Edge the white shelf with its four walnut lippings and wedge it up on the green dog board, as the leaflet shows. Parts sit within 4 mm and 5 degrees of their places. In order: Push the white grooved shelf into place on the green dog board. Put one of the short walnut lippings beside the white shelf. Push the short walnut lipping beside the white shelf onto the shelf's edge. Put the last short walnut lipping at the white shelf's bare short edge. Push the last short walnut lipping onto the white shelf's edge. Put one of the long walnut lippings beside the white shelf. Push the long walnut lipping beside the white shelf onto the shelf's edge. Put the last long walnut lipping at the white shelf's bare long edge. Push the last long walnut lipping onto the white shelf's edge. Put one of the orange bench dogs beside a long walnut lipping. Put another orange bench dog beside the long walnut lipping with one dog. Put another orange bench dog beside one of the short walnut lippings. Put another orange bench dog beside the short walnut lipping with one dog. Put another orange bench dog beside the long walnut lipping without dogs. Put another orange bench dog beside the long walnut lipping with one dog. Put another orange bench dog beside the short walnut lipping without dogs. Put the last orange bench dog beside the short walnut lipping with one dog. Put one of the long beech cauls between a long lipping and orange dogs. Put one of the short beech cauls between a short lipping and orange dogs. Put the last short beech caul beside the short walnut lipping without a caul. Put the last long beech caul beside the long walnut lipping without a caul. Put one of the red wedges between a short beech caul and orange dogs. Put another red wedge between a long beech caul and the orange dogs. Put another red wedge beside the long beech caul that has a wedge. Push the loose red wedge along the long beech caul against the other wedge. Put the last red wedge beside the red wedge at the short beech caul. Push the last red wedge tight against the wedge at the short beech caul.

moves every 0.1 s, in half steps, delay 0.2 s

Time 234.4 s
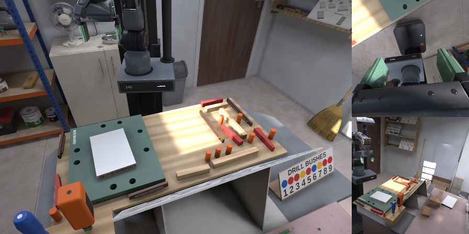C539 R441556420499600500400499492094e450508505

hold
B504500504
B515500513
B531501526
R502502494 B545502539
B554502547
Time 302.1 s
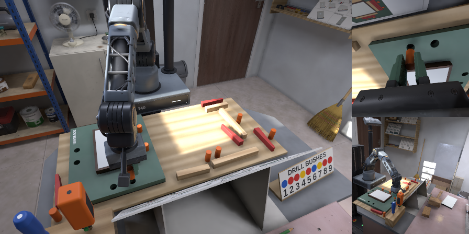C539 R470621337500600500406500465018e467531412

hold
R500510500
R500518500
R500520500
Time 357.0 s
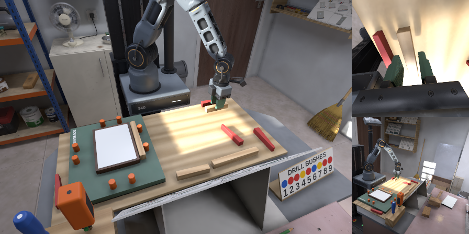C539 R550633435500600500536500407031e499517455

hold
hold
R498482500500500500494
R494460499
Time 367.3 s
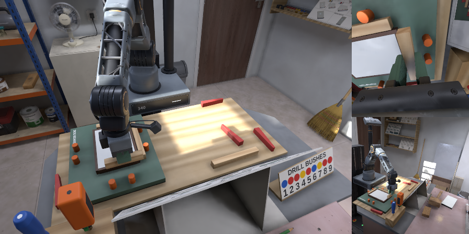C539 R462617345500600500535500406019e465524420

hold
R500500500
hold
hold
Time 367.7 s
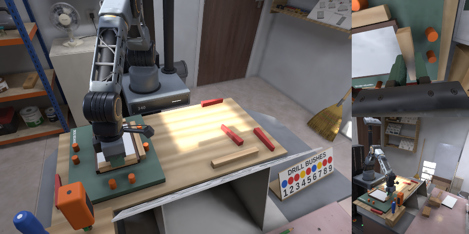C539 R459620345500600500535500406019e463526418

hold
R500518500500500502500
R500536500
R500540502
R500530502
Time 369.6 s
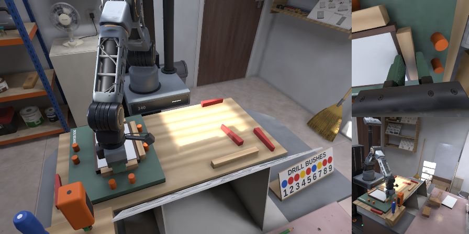C539 R459628346499600500535500406024e462528416

R538458506
R567460511500498500507
R595468516
R612478521
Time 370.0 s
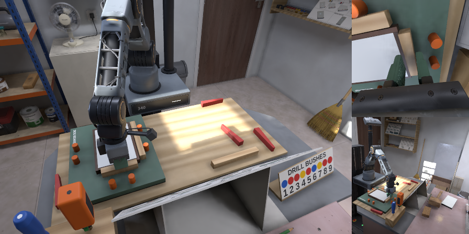C539 R462623346499600499535500406024e464526418

R620490523
R621496521
R619500520
R621500521
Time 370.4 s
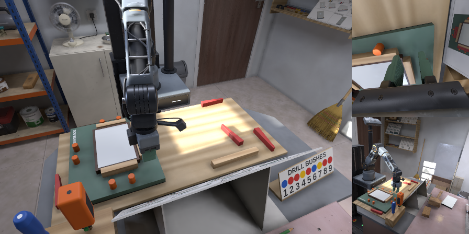C539 R487617351499600499536500407031e475523423

R621500521
R623500521
R623502521
R621502521
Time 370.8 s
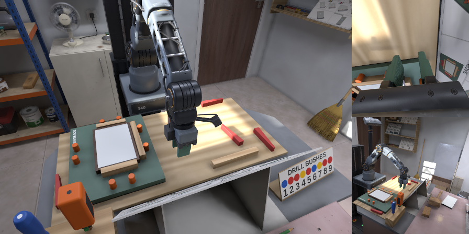C539 R509617354499600499536500407031e483524424

R621506521
R617510520
R605520519500498498500
R585528514
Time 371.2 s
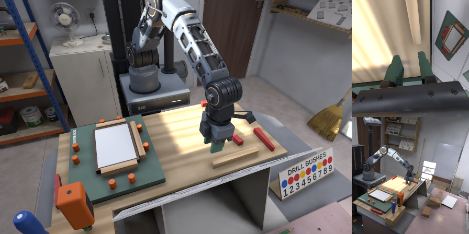C539 R538618359499600499535500406031e497531423

R554532508500500498500
R526530505
R508518502
hold
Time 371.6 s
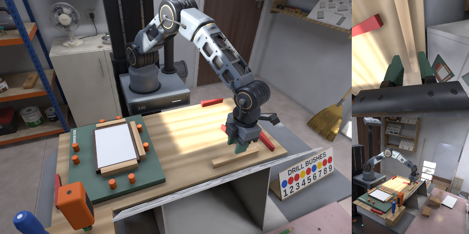C539 R554624362499600500536500407031e505538421

hold
hold
hold
R500512500
R500522500
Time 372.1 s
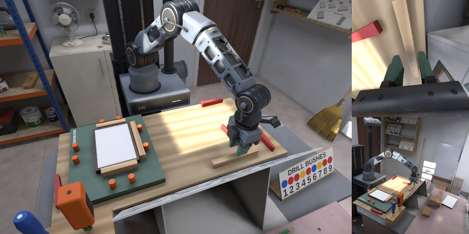C539 R554625362499600499536500407031e505538421

R500532500
R500532500
R500524500
R500516500500500500483
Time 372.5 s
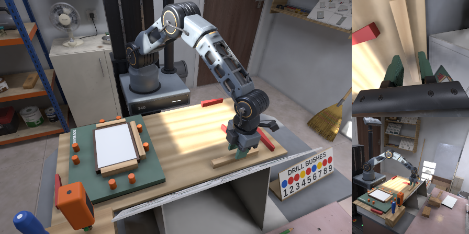C539 R554631362500600499536500407031e506540420

hold
R500504500
hold
hold
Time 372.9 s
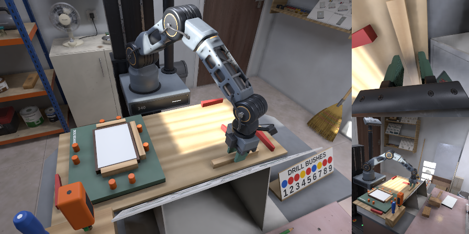C539 R554633362499600499536500407024e506541419

hold
R498482500
R494460499500502500494
R478432498500508500500
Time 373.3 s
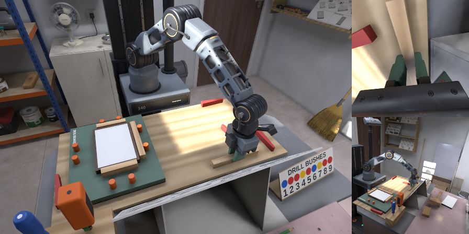C539 R554633362499600500536500407020e506541419

R456418501500516500500
R425422501500528500500
R399436501502538500500
R380456500502544500500
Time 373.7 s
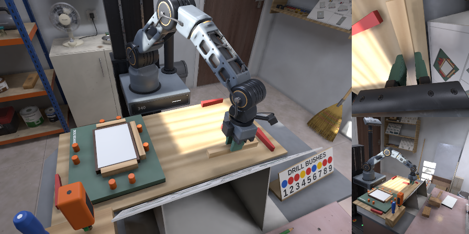C539 R548619362500600499528499404019e502534423

R374474501500546500500
R370488502500548502500
R367496503501548502500
R367500503502548500500
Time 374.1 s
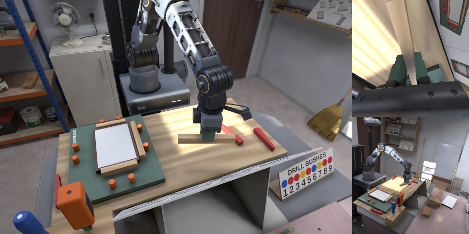C539 R520611362500600499493499400019e485521430

R368500501500548500500
R368500501500548502500
R368500501501548502500
R368500501501548502500
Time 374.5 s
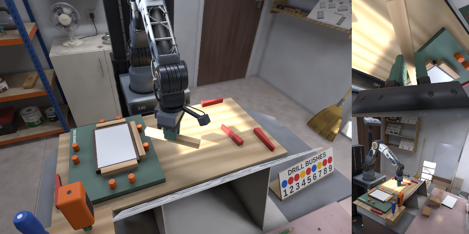C539 R493610363500600499459500409019e474516434

R368502501500550500500
R368502501500550502500
R368504501501548502500
R368508501501548502500
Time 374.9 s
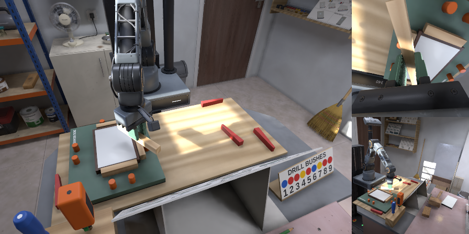C539 R469610363500600500434500425019e467515436

R370514502500548502500
R382524501500542502500
R401532499500536500500
R436538500500524500500
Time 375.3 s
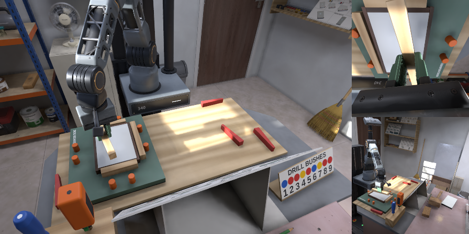C539 R439613364500600500411500455019e456516433

R467534500500512502500
R490520499500504502500
R498508500
hold
